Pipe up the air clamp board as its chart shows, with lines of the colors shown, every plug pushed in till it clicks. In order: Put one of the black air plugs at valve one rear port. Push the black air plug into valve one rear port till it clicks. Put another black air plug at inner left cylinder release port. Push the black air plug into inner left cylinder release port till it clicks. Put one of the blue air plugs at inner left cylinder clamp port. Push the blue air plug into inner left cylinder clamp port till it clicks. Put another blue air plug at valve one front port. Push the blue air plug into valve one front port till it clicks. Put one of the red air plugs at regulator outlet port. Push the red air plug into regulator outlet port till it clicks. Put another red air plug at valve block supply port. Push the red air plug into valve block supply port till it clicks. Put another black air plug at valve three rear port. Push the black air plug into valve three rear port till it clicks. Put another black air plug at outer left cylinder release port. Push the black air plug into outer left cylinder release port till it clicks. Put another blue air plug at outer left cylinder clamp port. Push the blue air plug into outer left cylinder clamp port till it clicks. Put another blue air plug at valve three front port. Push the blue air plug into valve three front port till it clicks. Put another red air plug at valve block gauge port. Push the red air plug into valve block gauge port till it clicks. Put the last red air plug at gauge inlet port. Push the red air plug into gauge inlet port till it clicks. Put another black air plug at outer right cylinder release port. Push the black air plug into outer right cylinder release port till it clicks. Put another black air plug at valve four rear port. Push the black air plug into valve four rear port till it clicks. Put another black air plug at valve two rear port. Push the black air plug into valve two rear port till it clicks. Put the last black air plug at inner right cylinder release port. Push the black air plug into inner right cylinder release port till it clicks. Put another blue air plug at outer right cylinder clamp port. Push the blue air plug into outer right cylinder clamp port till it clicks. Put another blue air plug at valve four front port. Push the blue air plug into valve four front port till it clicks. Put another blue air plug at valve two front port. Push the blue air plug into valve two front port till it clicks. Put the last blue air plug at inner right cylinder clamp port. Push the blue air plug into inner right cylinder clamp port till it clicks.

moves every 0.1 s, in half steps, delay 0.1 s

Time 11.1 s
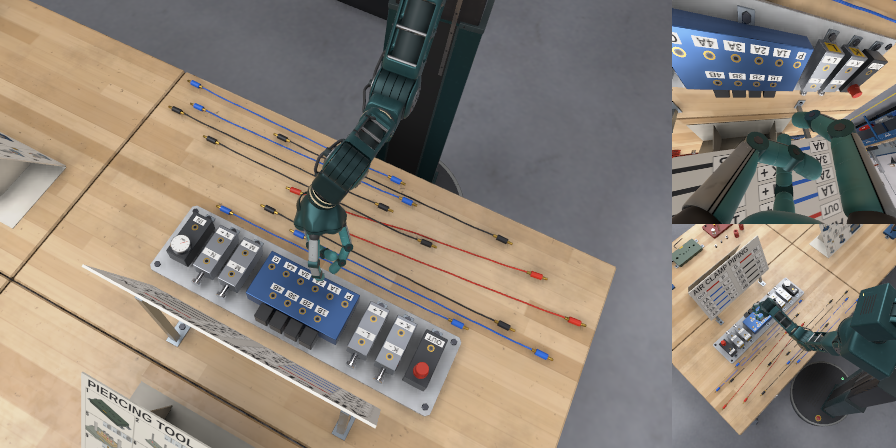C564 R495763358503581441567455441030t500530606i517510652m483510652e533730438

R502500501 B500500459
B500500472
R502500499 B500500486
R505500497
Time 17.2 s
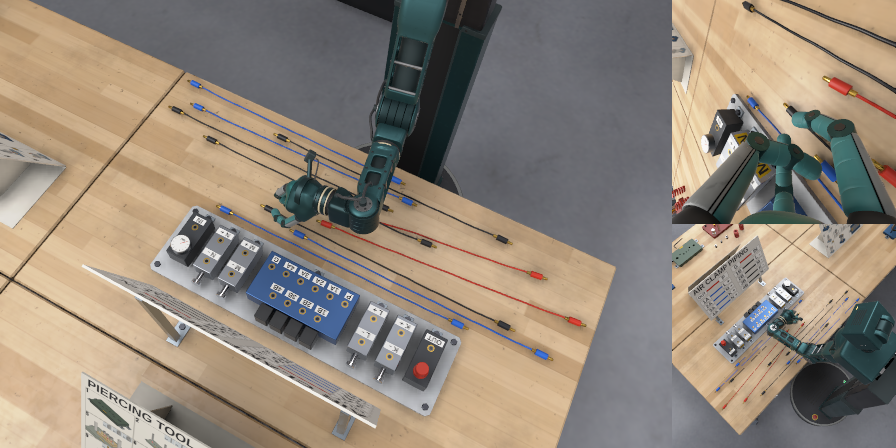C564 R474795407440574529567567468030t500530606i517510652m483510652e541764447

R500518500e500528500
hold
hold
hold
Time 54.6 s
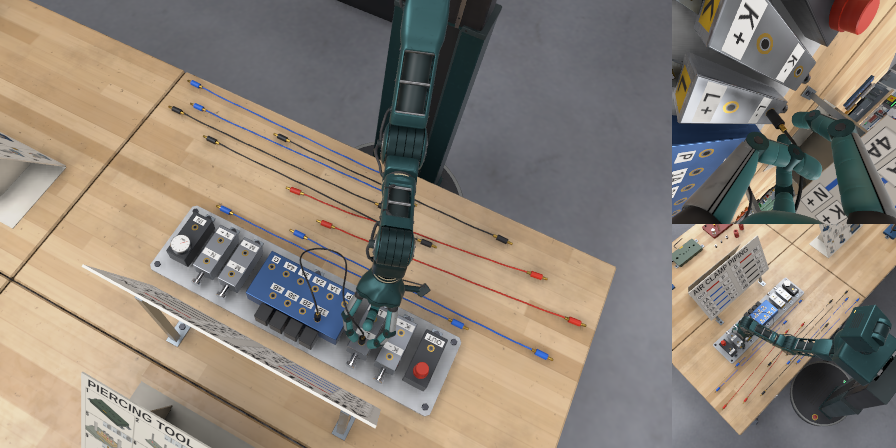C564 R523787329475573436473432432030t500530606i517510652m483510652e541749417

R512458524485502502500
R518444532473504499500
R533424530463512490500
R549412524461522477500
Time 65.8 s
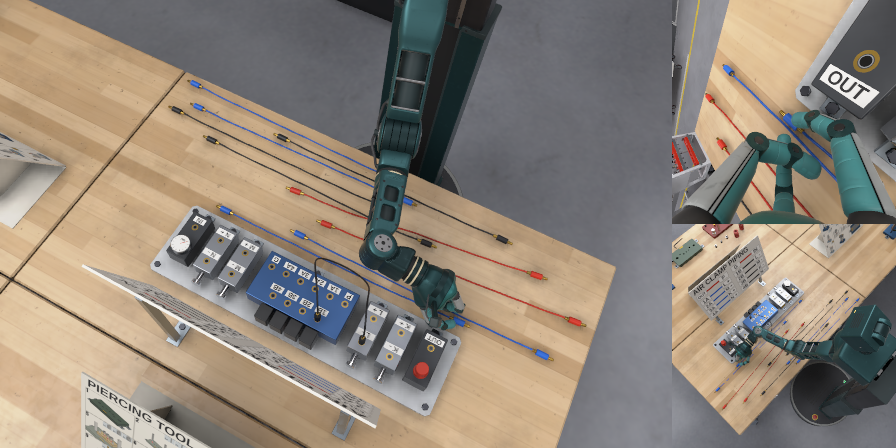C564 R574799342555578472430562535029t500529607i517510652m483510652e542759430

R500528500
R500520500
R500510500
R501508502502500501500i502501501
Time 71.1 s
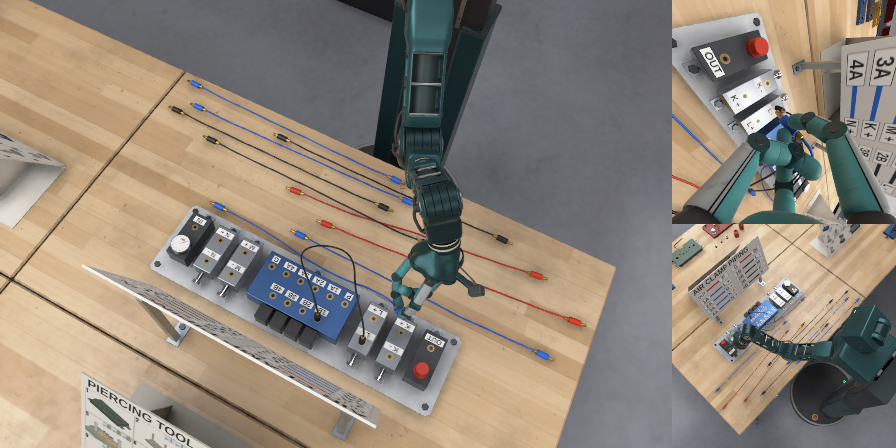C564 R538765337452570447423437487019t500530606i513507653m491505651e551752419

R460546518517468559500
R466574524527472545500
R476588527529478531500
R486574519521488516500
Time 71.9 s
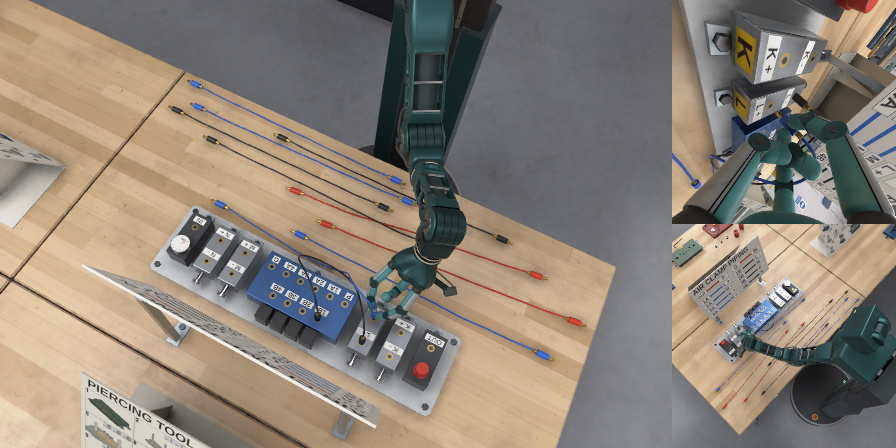C564 R530786343441561447456421457019t500530606i513507653m491505651e553758428

hold
hold
hold
hold
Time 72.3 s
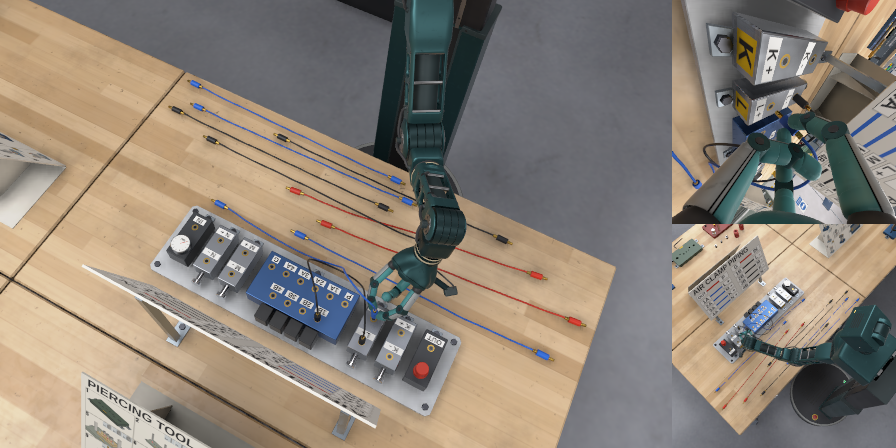C564 R530786343441561447456421457019t500529606i513507653m491505651e553758428

hold
R500504500501500502500
R500510500501502502500
R502514501
R500512500
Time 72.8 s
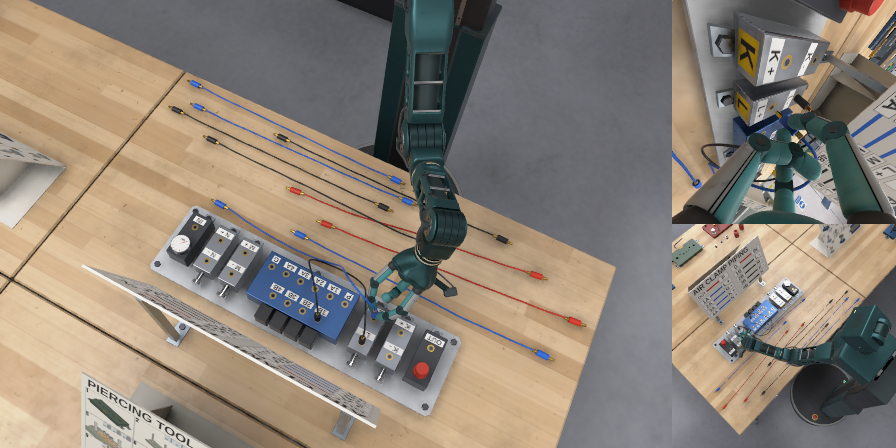C564 R530787343440561448456421457019t500530606i513507653m491505651e553758428

R500512500
R500510500
hold
R500502500
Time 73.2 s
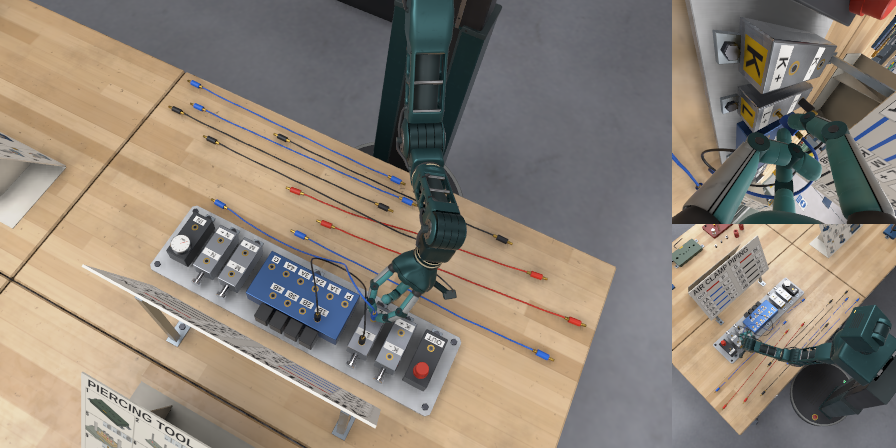C564 R530789343440561448456421457019t500530606i513507653m491505651e553758428

R500502500
hold
hold
R500506500
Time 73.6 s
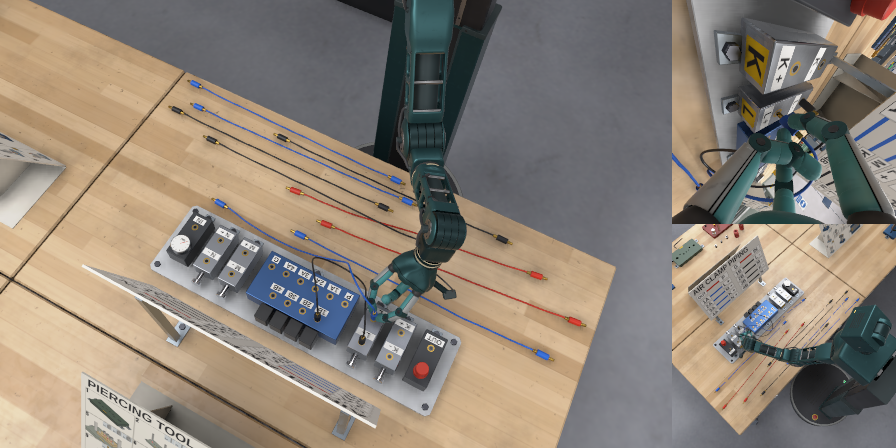C564 R530789343440561448456421457019t500530606i513507653m491505651e553758428

R500510500
R500512500
R501512498
R499510498
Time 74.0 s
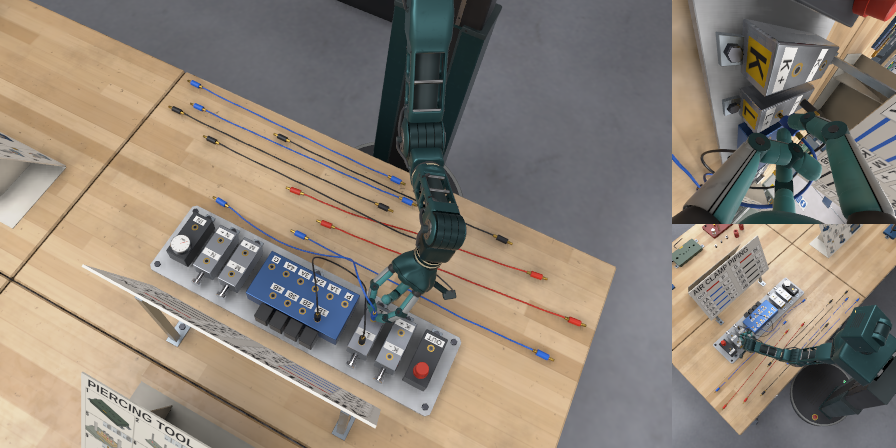C564 R530790343440561448457421457019t500530606i513507653m491505651e553759429

hold
hold
hold
Rt500499498i502501499m501499497
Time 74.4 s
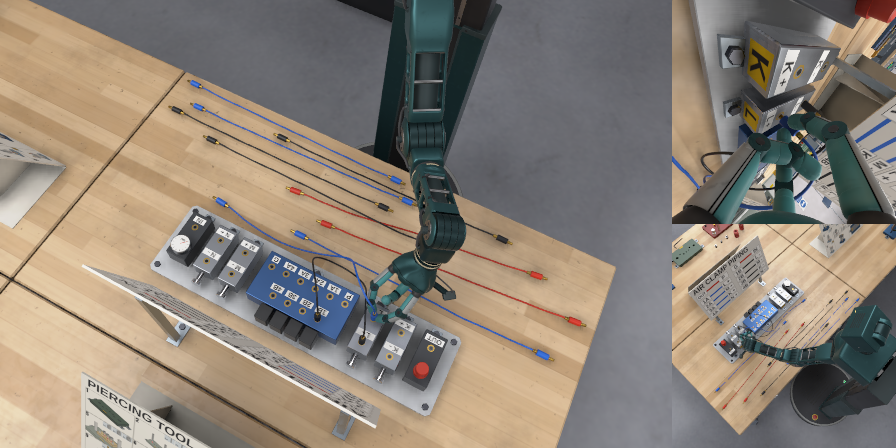C564 R530791343440561448457421458019t500529606i512507653m491505651e553759429

Ri507504500m493504499
Ri509505500
Ri509505501m492504499
R500498500i501501500m494504501
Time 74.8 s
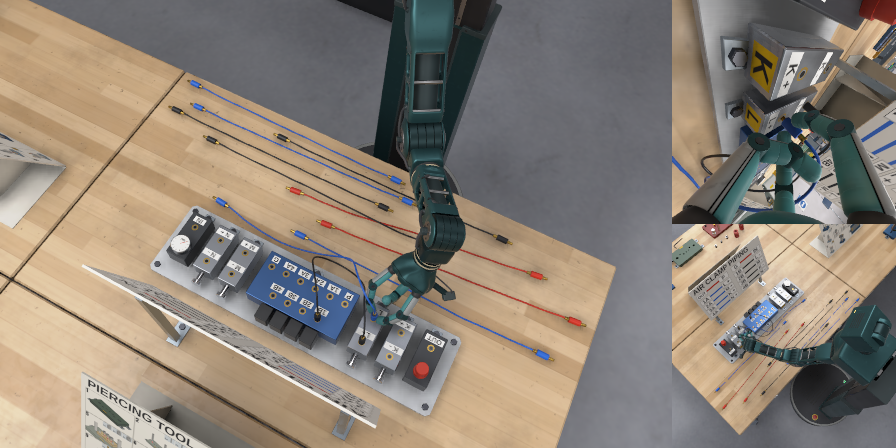C564 R530792342440561448456421457028t500528604i520511652m486508650e553759429

Rt500501501i497498500m497502502
Ri495497500m499500503
Rt500501502
hold
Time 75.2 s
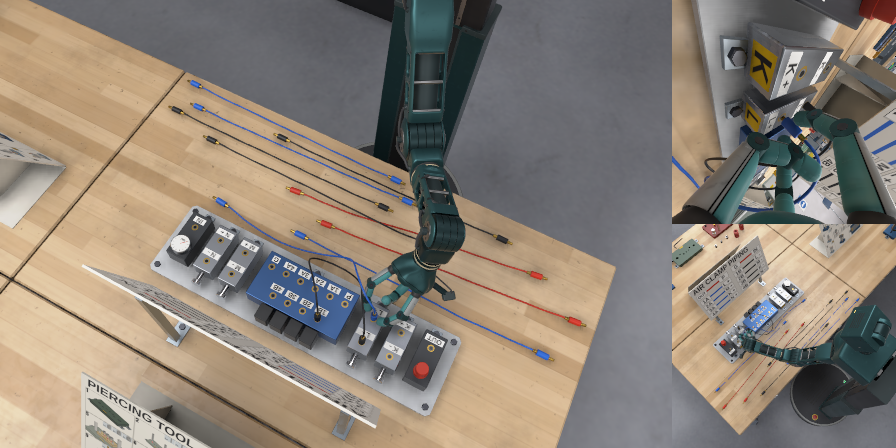C564 R530791343440561448456421457031t500529605i518510653m482511652e553759429

hold
R499490498503498497500t500500501
R495478496505496491500
R493474494506494487500
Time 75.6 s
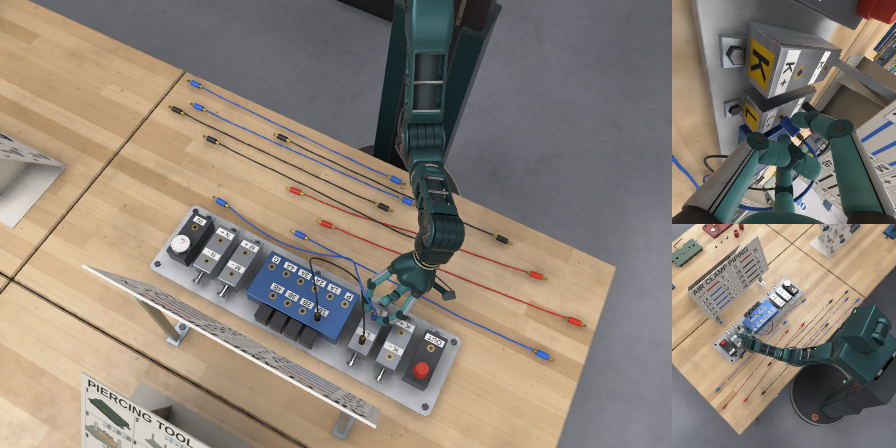C564 R530789342443564448455423455030t500530607i517510653m482510652e552758427

R493478494505494489500
R495486496502498492500
hold
R500500500500500500500
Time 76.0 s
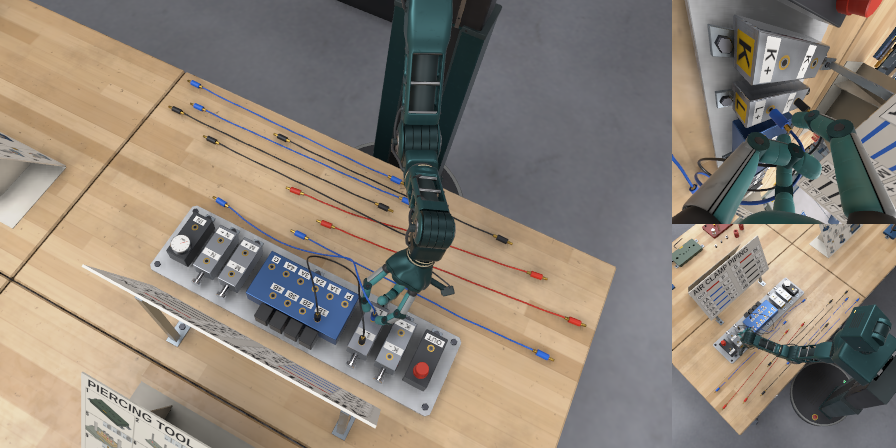C564 R529786341448568449451427452030t500530607i517510653m482510652e550756425

hold
Ri494496500m507496500
Ri489494497m510494498
Ri488493496m511494497
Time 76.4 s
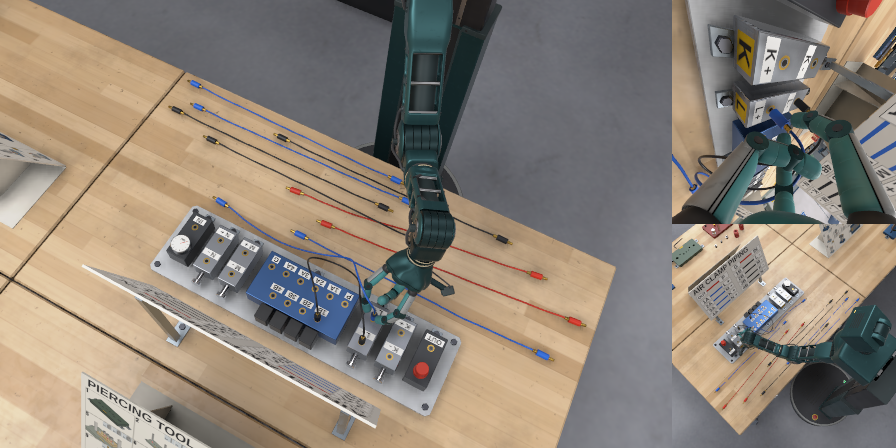C564 R529786341448568449452427452022t500530607i512507652m488507652e550756425

Ri490494496m510494496
Ri488493495m512493495
Ri487493493m512493494
hold
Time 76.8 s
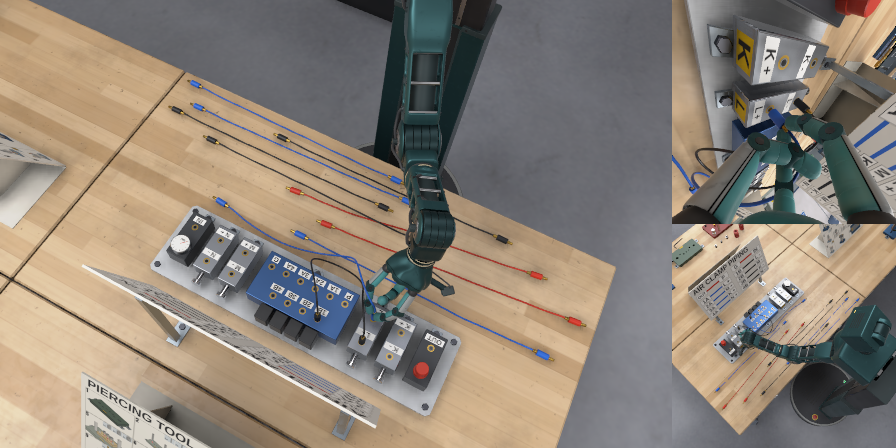C564 R529786341448568448452427452017t500530607i509505652m491505652e550756425

Rt500499498
Rt500499497i488493493
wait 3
R503502497
R505502495
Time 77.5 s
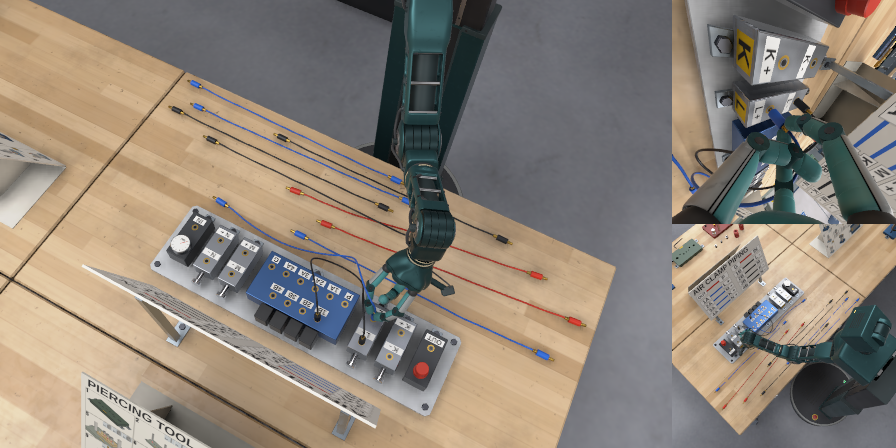C564 R529786341448568448452427452017t500529604i509505652m491505652e550756425

R505506497
R502510499
R502516499
R502522499
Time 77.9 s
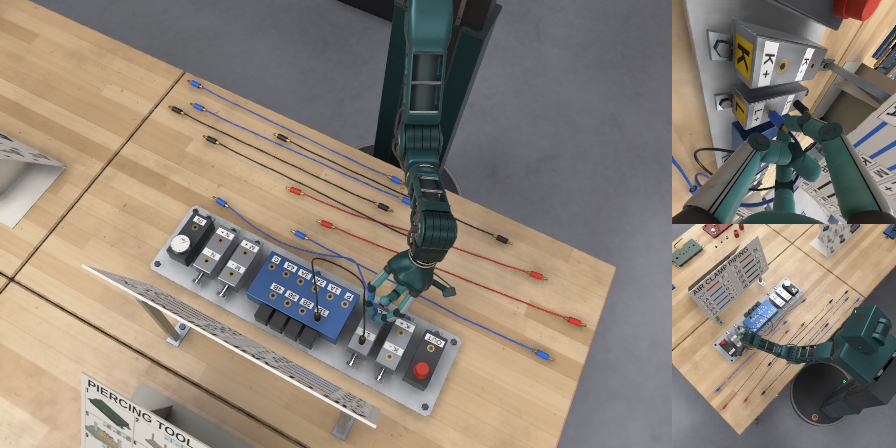C564 R530787341447567448452426453017t500529604i509505652m490506652e551756425

R500526500t500500499
R500528500
hold
Rt500500501
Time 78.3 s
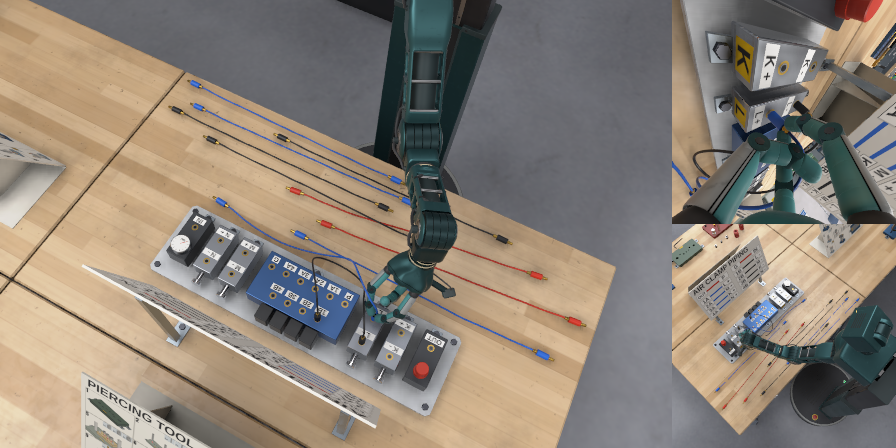C564 R530788341447567448452426454017t500529603i508505652m490506652e551756425

R502518501
Rt500501502
hold
R502512501
R502506501
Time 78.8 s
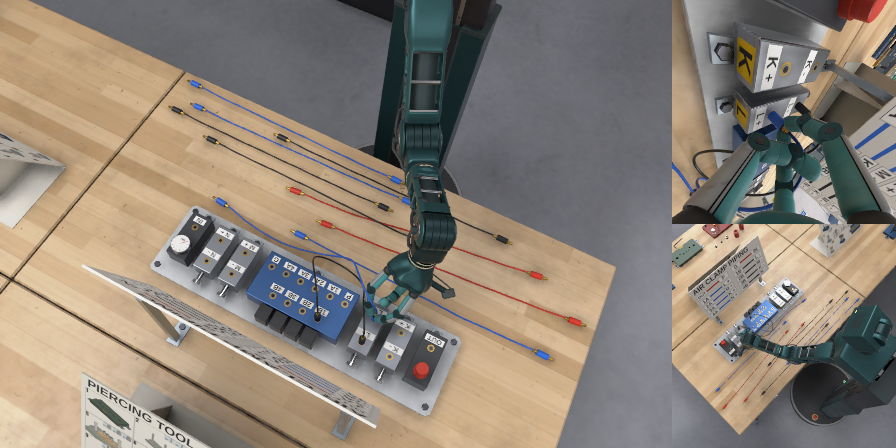C564 R530788341447567448452426453017t500530605i508505652m490506652e551756425

R502500501
R502494501
hold
hold
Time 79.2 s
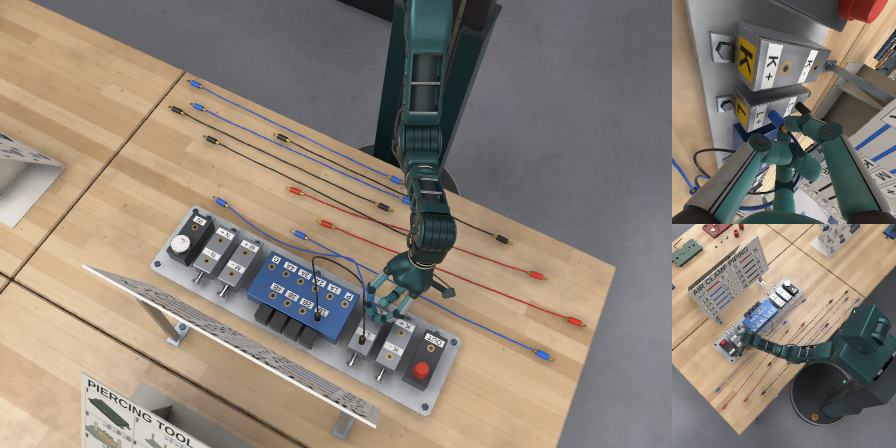C564 R530788341448568449452427452017t500530605i508505652m490506653e551756425

hold
Ri508504499m492504499
Rt500500501
Ri508504499m492504499
Ri507504501m494504501
Ri503502502m498501501
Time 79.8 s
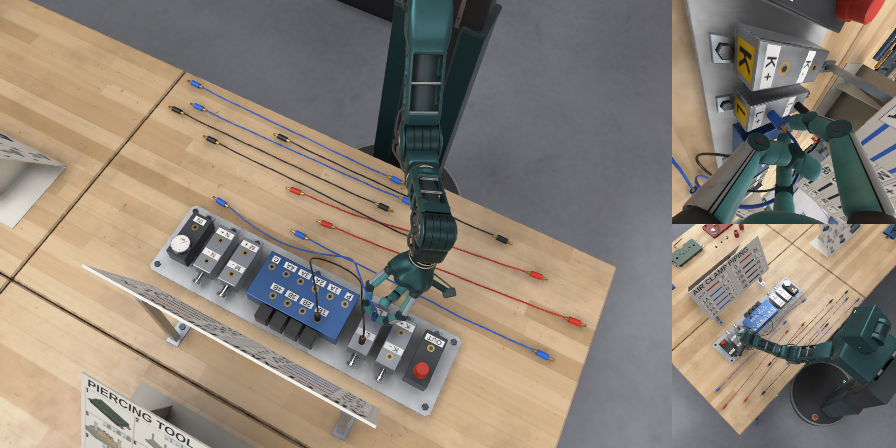C564 R530787341448568448452427452028t500530606i515509650m483510651e551756425

Rt500499498m501500501
hold
hold
hold
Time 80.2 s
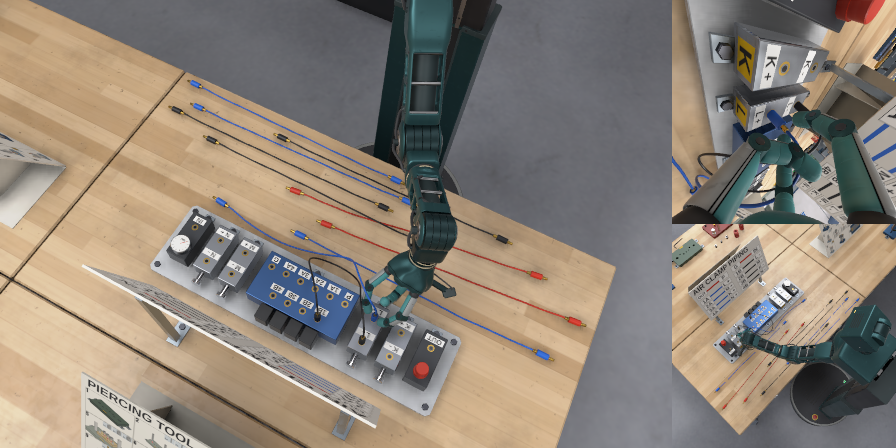C564 R530787341448568449452427452030t500529604i518510652m483510652e551756425

hold
R507488506498500499500t500500501
R513474514496500501500i499500500
R518460524484498504500t500501502
R518450532475496510500
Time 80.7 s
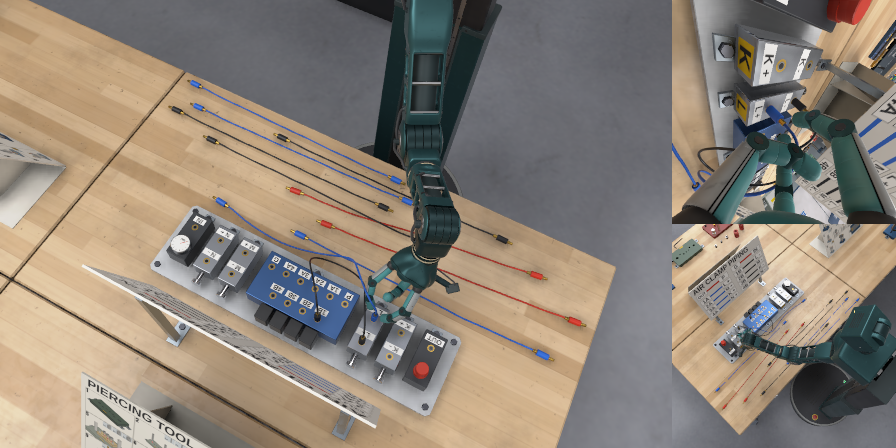C564 R532782343448565445453424456030t500529605i517510652m483510652e552758428

R500434544469488521500
R476422556473478532500
R443432565486470544500
R416452570501466550500
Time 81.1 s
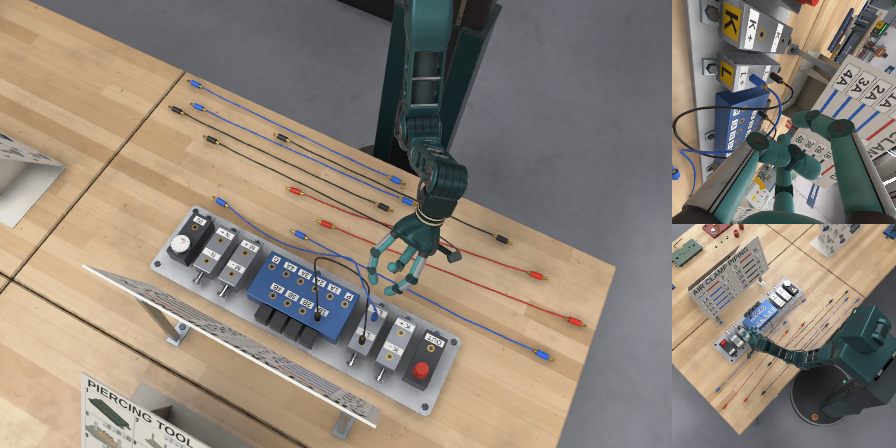C564 R528767354447542427476409465030t500530606i517510652m483510652e552766443

R402476571519464551500
R396494569532466550500
R397508565541470547500
R400518562547472540500
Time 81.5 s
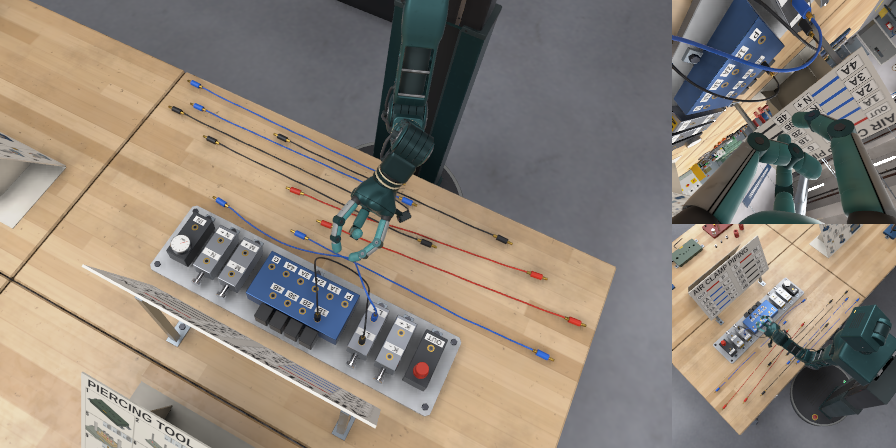C564 R507764369453540421519417447030t500530606i517510652m483510652e546770454

R405526559553476533500
R410532556559480528500
R415536553563482526500
R418538550565484520500
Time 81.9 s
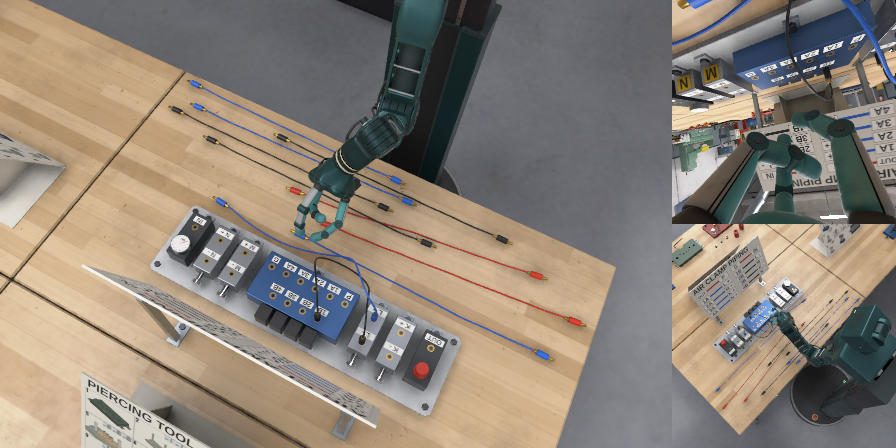C564 R488771381455560434545451425030t500530606i517510652m483510652e541770453

R423540547566486516500
R428540544567488514500
R430540545569490515500
R430540545569490513500
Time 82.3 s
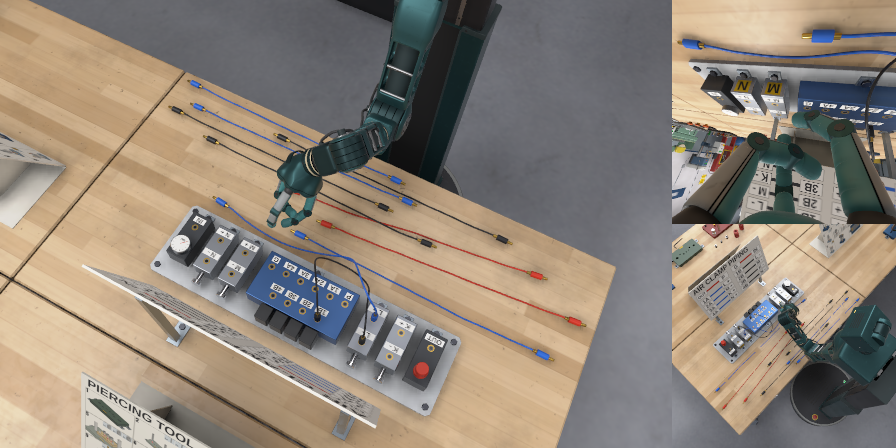C564 R472780392453580464556496417030t500530606i517510652m483510652e535767448

R431542541568490510500
R433542542568490510500
R433544542568490510500
R433544540566490508500
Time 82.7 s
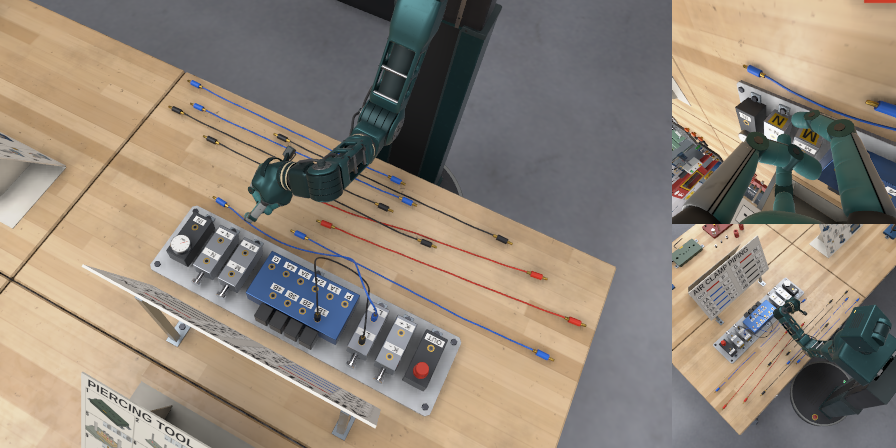C564 R458789402448586502561539431030t500530606i517510652m483510652e531764444

R438544537562490507500
R446540531556490507500
R459530522542492505500
R474518513526494503500
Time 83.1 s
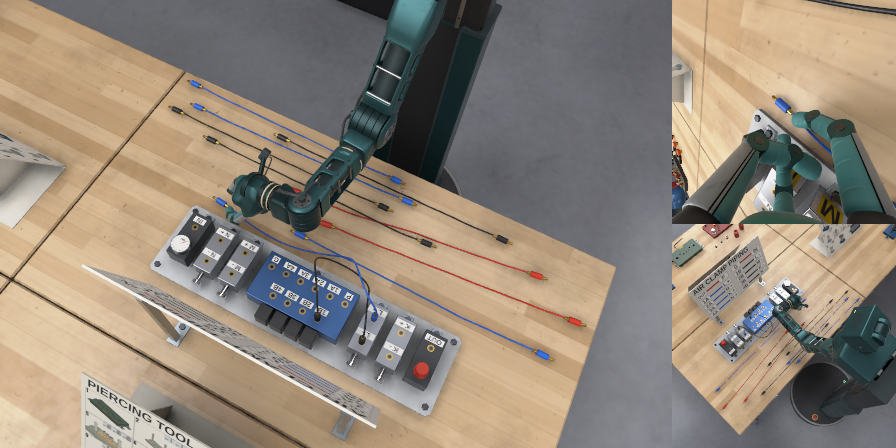C564 R446797410444576532563564456030t500530606i517510652m483510652e526761439

R488508507512496501500
hold
hold
hold
hold
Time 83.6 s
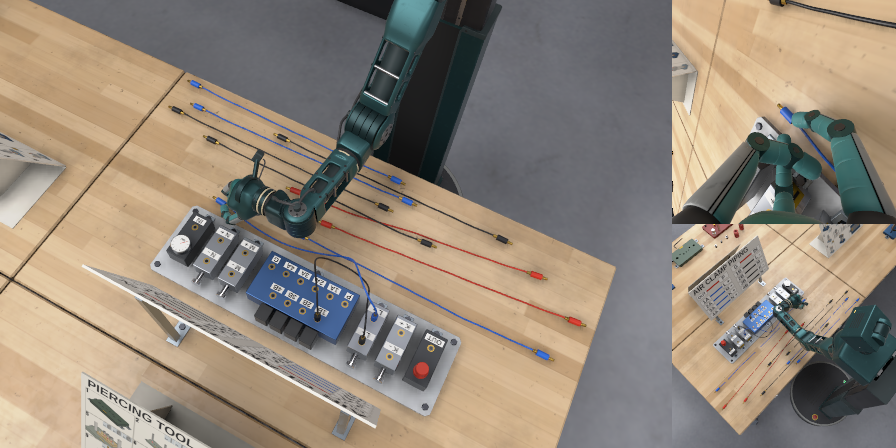C564 R445798411443574535563567461030t500530606i517510652m483510652e525760438

R495504503499502498500
R488508505497504495500
R481514509494506492500
R478520513494506492500
R482518512
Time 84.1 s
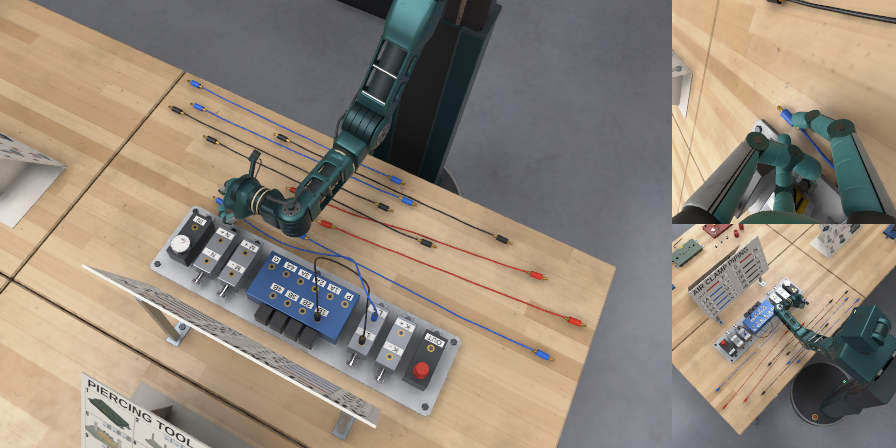C564 R442800412447578535565563457030t500530606i517510652m483510652e521759438

R488514507499500498500
R496508505
R502502507
R506502508
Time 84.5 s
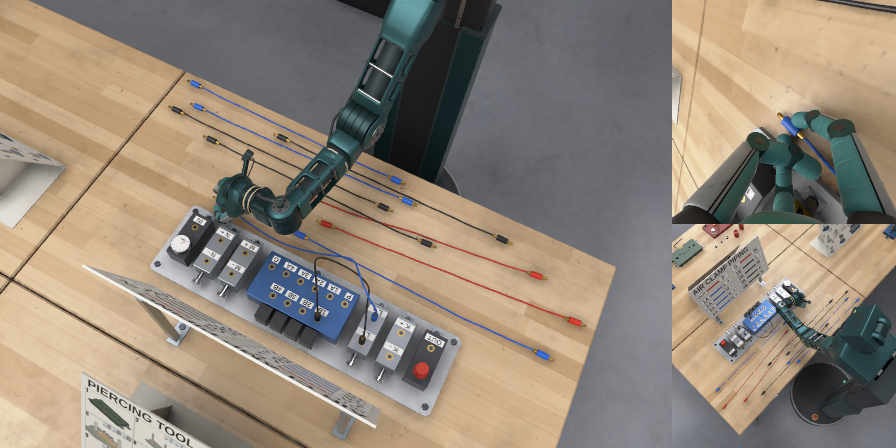C564 R440803414449579534565561456030t500530606i517510652m483510652e521759439

R504504507
R501506502
R500506500
R501506498
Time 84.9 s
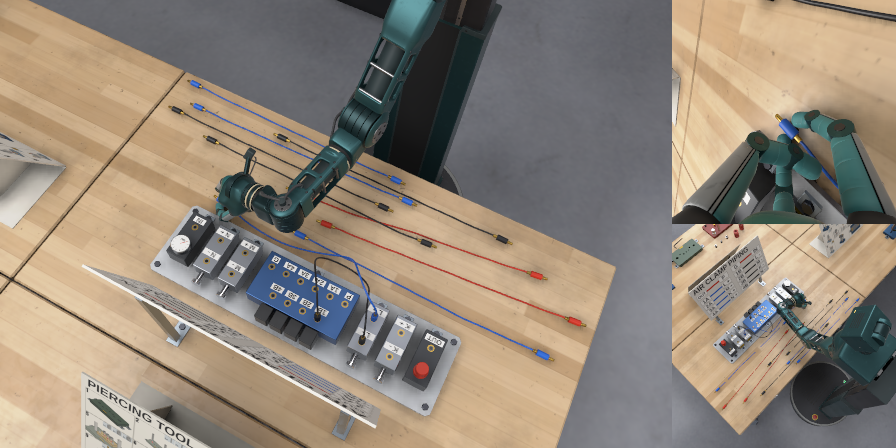C564 R440804415449579534565562456030t500530606i517510652m483510652e521759439

R501504498
hold
Ri502501501
Rm498501501
Ri503502501
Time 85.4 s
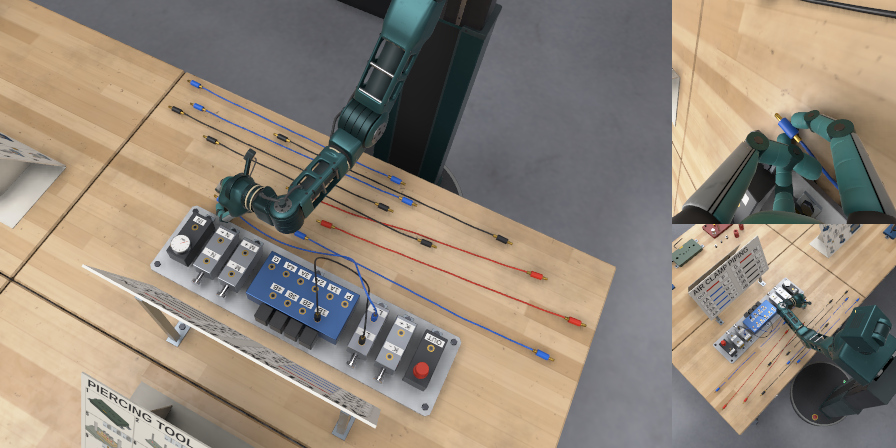C564 R440804415449579534565562456029t500530606i516509652m484510652e521759439

Ri492496500m508496500
R498504499i488493496m512493496
Rm510494496
Ri493497497m507498497
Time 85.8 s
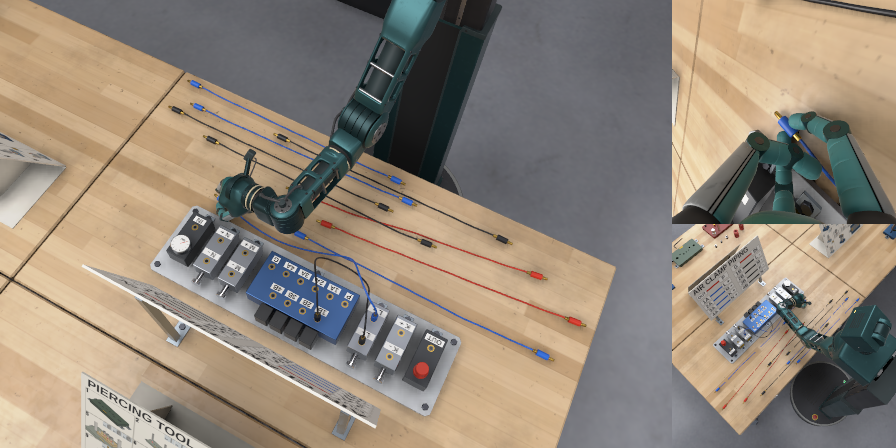C564 R440804415449579534565562456023t500530606i513507652m488507652e521759439

Ri494498497m507498497
Ri494498497m507498497
Rt500500499i494498497m507498497
hold
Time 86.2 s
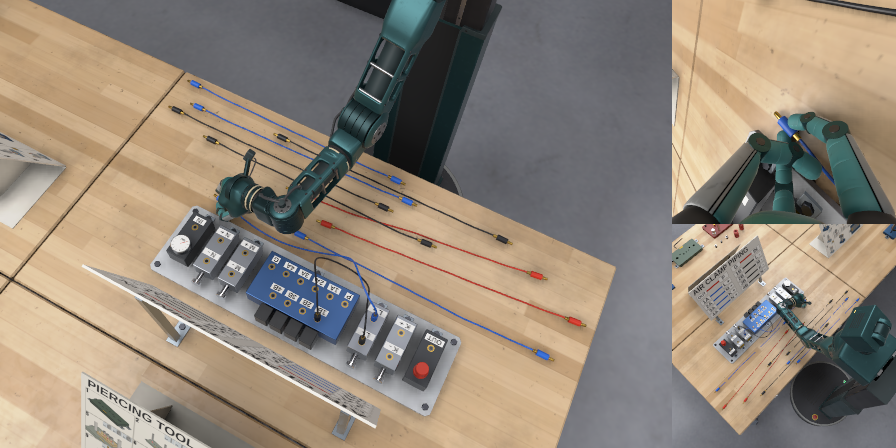C564 R440804415449579534565562456023t500530605i513507652m488507652e521759439

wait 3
R500498500
R500496500
hold
hold
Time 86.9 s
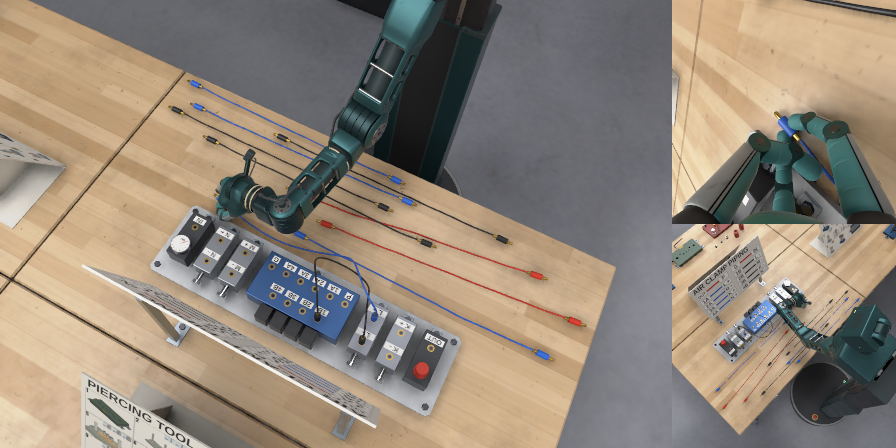C564 R440804415449579534565561456023t500530606i513507652m488507652e521759439

hold
Rt500499499i486492493m515492492
hold
hold
Rt500500501i486492492
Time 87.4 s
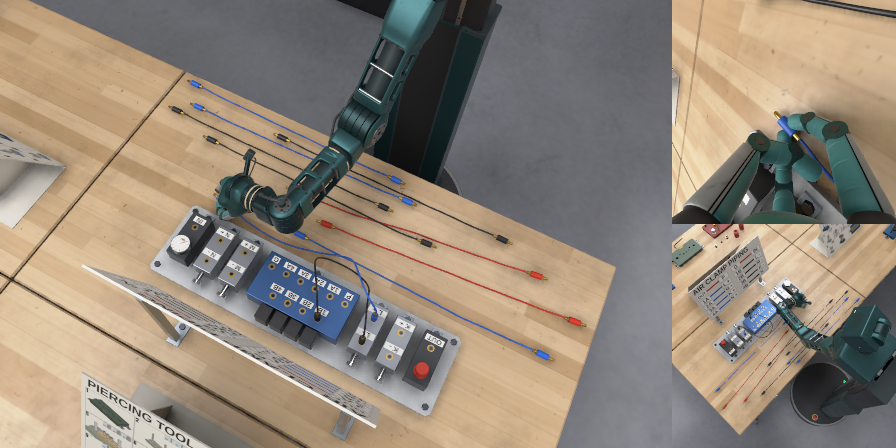C564 R440804415449579534565562456021t500529604i513507653m489506652e521759439

Rm512493493
Rt500501502i485491491
hold
hold
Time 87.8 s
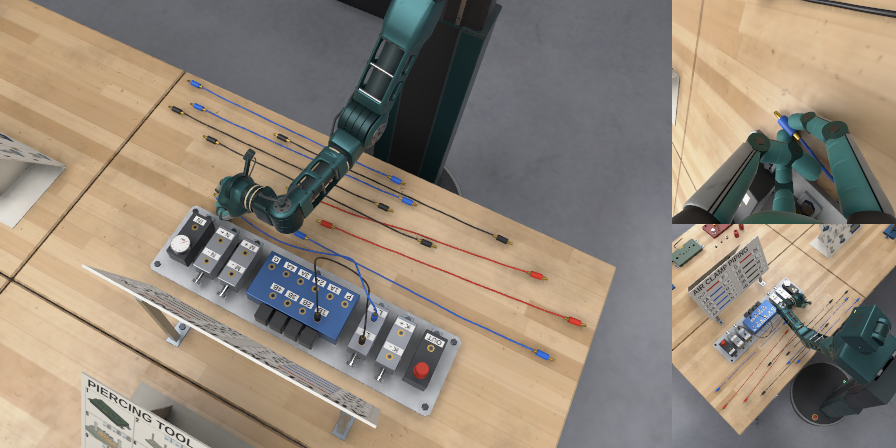C564 R440804415449579534565562456022t500530607i513507653m489506652e521759439

hold
R502486499
R507470496
R517456490498500499500
R529446485492500498500
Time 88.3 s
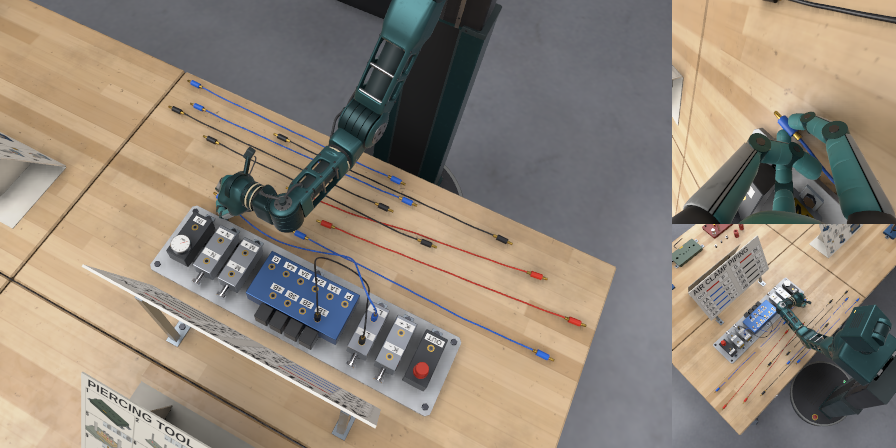C564 R441799414449579534565561456022t500530607i513507653m489506652e522760439

R551438479480498490500
R572436478467496485500
R588444483454492479500
R595454487445490475500
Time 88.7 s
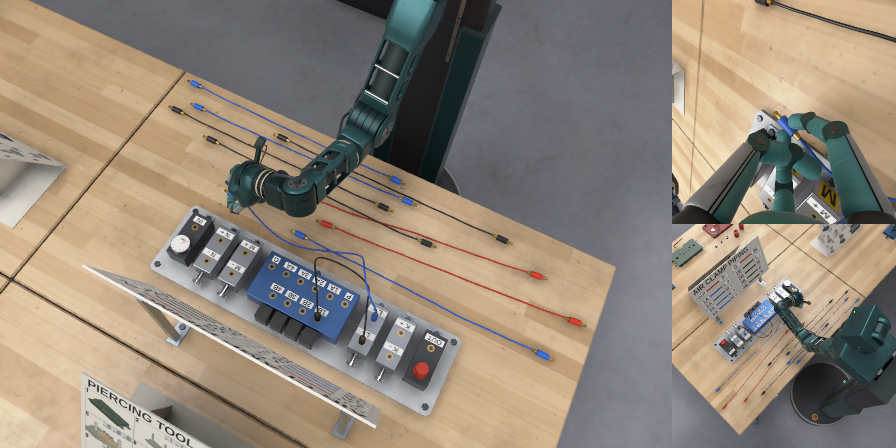C564 R454787409455587517571547447022t500530607i513507653m489506652e528764444

R592462490441488472500
R588468489442488470500
R583474485442490468500
R576478479442490468500
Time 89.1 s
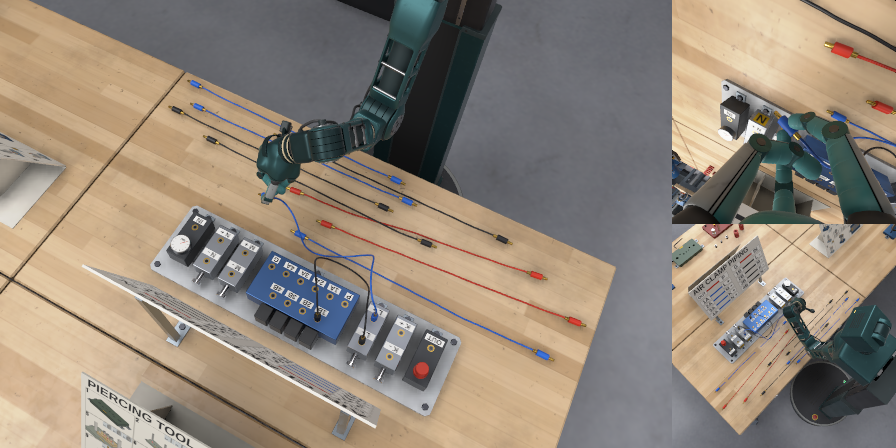C564 R474779406474593475581507442022t500530607i513507653m489506652e533768453

R567478467444490464500
R561476452445492460500
R545476427452496456500
R530480405459496452500
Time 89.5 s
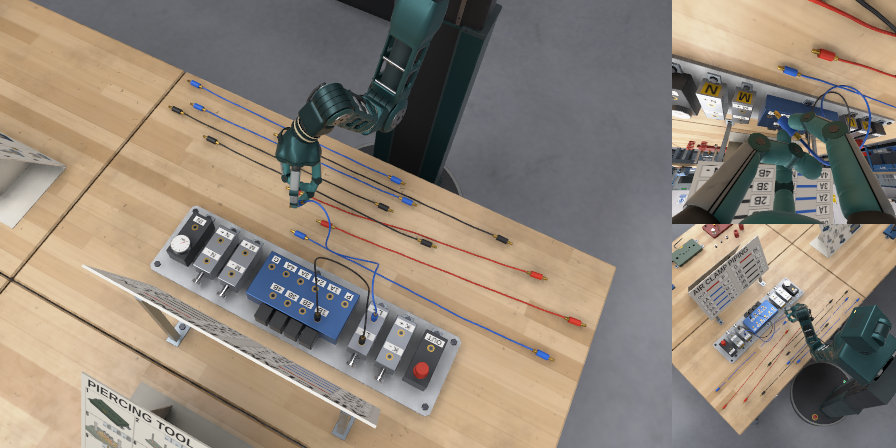C564 R489773396499579438581464453022t500530607i513507653m489506652e533769457

R519486387470498450500
R514494380483502450500
R522510382497504449500
R533528389507504450500
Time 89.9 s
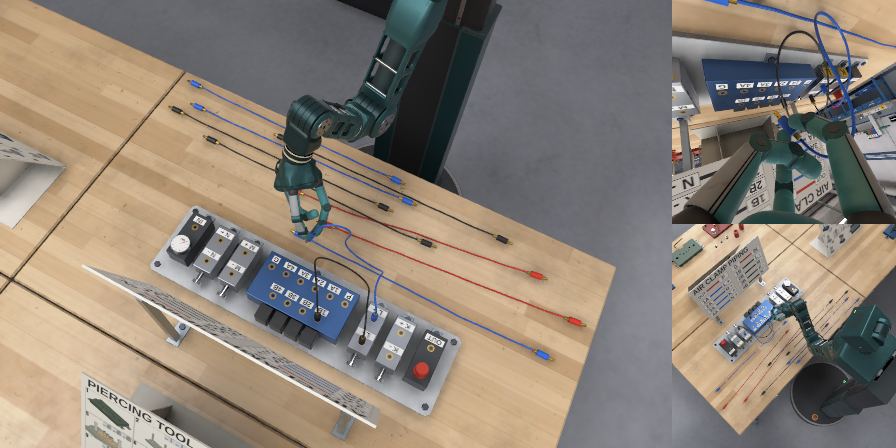C564 R494771372524562426562431463022t500530607i513507653m489506652e524763445

R539548409515504459500
R539562434521504468500
R527558462515504481500
R511542484506504491500
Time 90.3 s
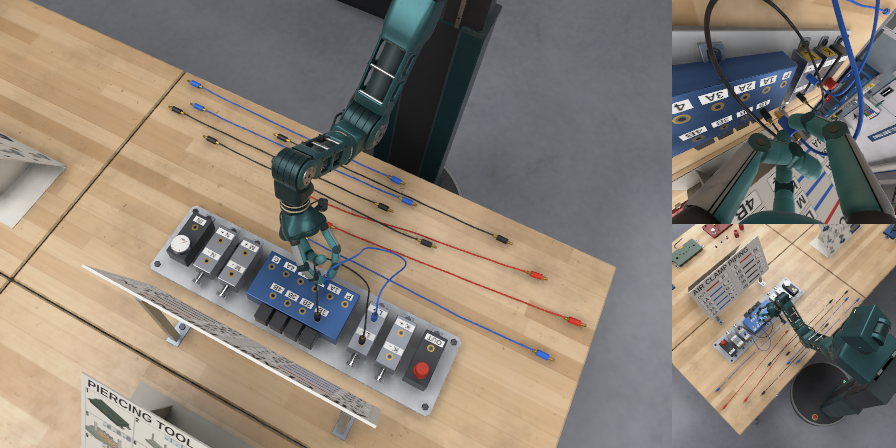C564 R503781355540562432541422453022t500530607i513507653m489506652e522757436

R501522498
hold
R500502500
hold
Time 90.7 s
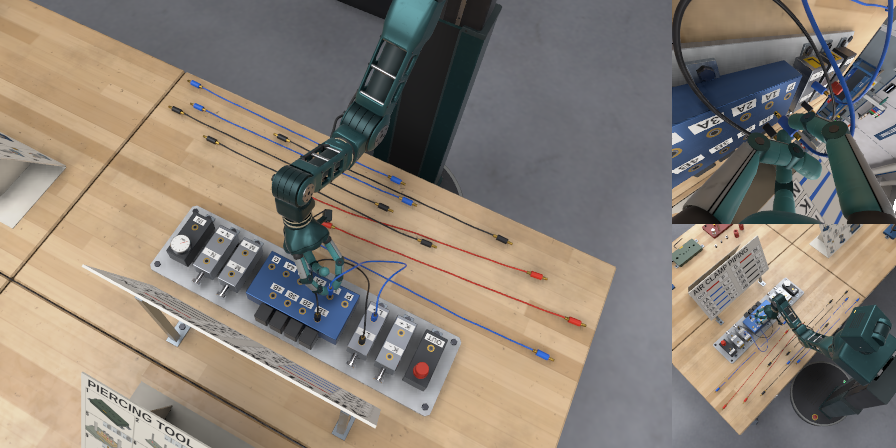C564 R503785354540562432538421451022t500530607i513507653m489506652e522758436

hold
hold
R500506500502498501500
R501512498
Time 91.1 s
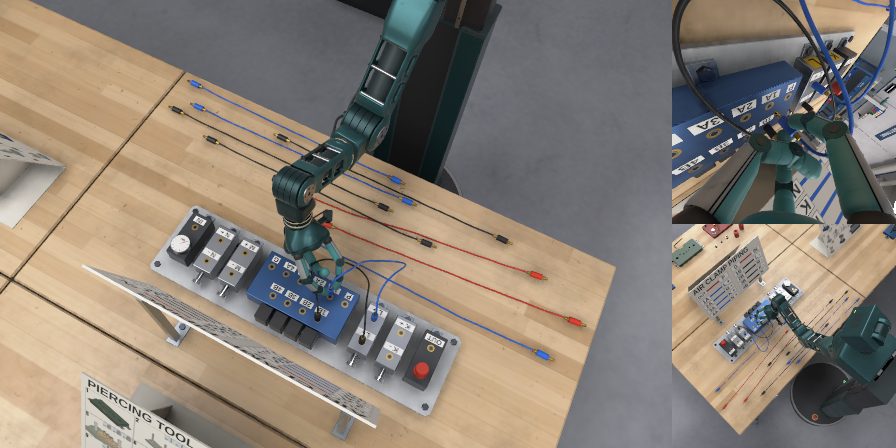C564 R503786354541562433539422451022t500530607i513507653m489506652e522758436

R501514498
R500512500
R500512500
R500510500
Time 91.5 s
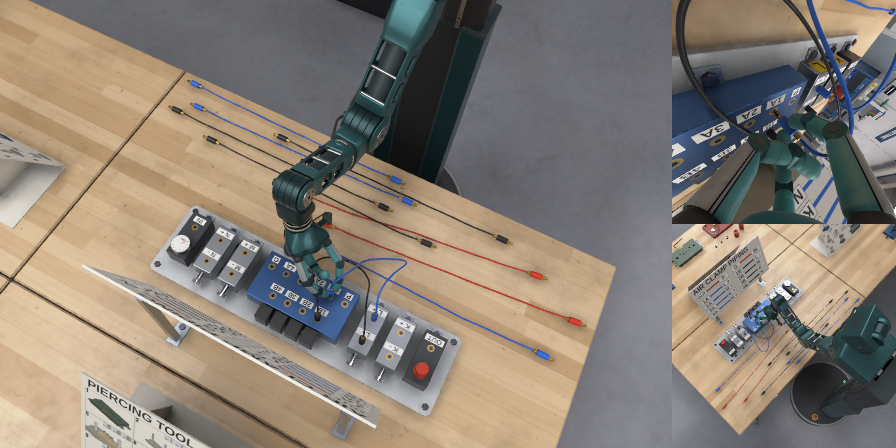C564 R503788354541562433539422451022t500530607i513507653m489506652e522758436

R500506500
R500504500
hold
hold
R500506500
